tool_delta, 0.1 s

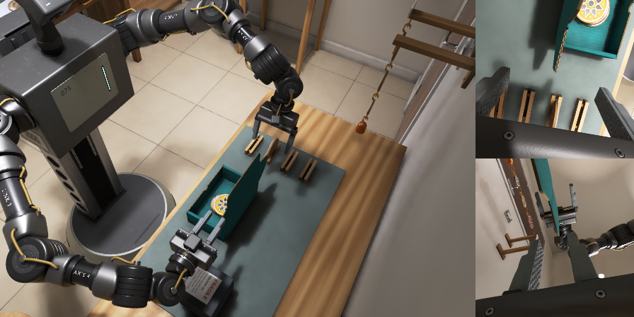R -31 846 441, 51 0 86, -86 0 51, 30. L 133 861 718, -13 97 -22, -86 0 51, 102. Base. Camera 1090, 3 80 60, 100 -3 0

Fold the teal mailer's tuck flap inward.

R500500505 L500500505 B500500500
